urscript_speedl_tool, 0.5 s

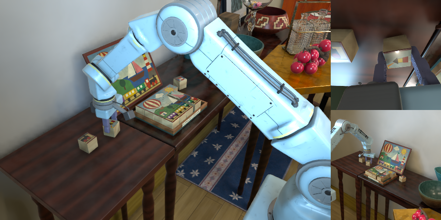R -174 560 709, 0 100 0, 32 0 95, 38. Base. Camera 595, 1 57 82, 100 -1 0

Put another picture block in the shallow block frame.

speedl(in_tool([-0.023, 0.047, -0.102, -0.01, -0.01, 0.29]), a=5)
rq_move(253)
set_base([0.000, 0.000, 0.000])
